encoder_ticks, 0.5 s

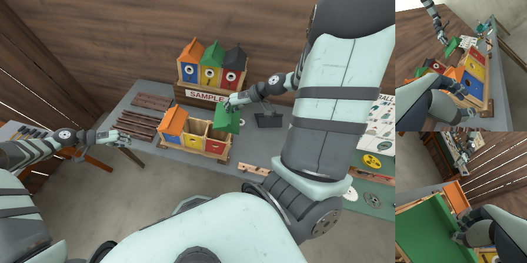R joints 145 11 -46 118 -65 -16 -81, 428 -303 1069, 19 0 -98, 47 88 9, 7, tips 13 34 105, 18 54 106, 3 54 106, -8 32 49. L joints 107 26 -4 72 -68 -40 -73, 497 194 962, 0 -34 -94, 2 94 -34, 23, tips 12 -22 105, 20 -57 106, 6 -58 106, -9 -34 55. Torso joints 798. Base. Camera 117 -25 1518, 49 -19 -85, -35 -94 0
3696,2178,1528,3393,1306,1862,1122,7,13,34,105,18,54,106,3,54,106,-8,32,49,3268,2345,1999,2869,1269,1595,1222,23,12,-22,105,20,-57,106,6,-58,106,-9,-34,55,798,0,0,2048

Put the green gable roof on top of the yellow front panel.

3655,1984,1726,3385,1409,2023,1315,0,15,57,95,17,43,102,3,44,102,-8,32,49,3269,2346,1998,2871,1268,1596,1221,24,12,-21,105,20,-57,106,6,-58,106,-9,-33,55,798,0,0,2048
